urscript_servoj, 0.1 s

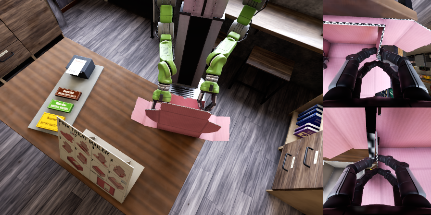R joints -13 -24 50 77 9 -70 -57, 594 -119 73, 70 1 -71, -1 100 0, 0, tips 18 -6 146, 18 7 146, -18 7 146, -18 -4 146. L joints -22 -47 57 91 -4 -64 -45, 504 108 92, 77 1 -64, -2 100 0, 0, tips 18 7 146, 18 -6 146, -18 -5 146, -18 5 146. Torso joints 697. Base. Camera 944 -50 880, -45 -7 -89, -22 98 3
servoj([-0.2239, -0.4107, 0.8803, 1.3357, 0.1637, -1.2240, -0.9901]) # right
rq_move(255) # right
set_thumb([0.018, -0.006, 0.146]) # right
set_index([0.018, 0.007, 0.146]) # right
set_middle([-0.018, 0.007, 0.146]) # right
set_ring([-0.018, -0.004, 0.146]) # right
servoj([-0.3803, -0.8216, 1.0008, 1.5840, -0.0631, -1.1253, -0.7820]) # left
rq_move(255) # left
set_thumb([0.018, 0.007, 0.146]) # left
set_index([0.018, -0.006, 0.146]) # left
set_middle([-0.018, -0.005, 0.146]) # left
set_ring([-0.018, 0.005, 0.146]) # left
set_torso([0.697])
set_base([0.000, 0.000, 0.0000])

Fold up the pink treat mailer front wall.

servoj([-0.2230, -0.4042, 0.8715, 1.3236, 0.1624, -1.2182, -0.9925]) # right
set_thumb([0.018, 0.007, 0.139]) # right
set_index([0.016, -0.012, 0.137]) # right
set_middle([-0.018, -0.011, 0.136]) # right
set_ring([-0.018, 0.015, 0.136]) # right
servoj([-0.3562, -0.7565, 0.9854, 1.5198, -0.0546, -1.1001, -0.8111]) # left
set_thumb([0.018, -0.005, 0.140]) # left
set_index([0.018, 0.012, 0.137]) # left
set_middle([-0.018, 0.012, 0.136]) # left
set_ring([-0.018, -0.012, 0.136]) # left
set_base([0.000, 0.000, -0.0003])
